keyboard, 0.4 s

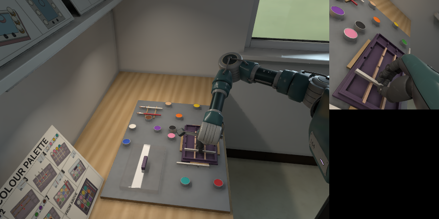R 161 753 779, 0 100 6, 13 -5 99, 1, tips 15 38 124, 24 54 125, 6 54 126, -10 43 56, -22 42 51. Base. Camera 798, 1 57 82, 100 -1 0

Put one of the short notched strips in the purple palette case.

> a1 f3 w1 x1
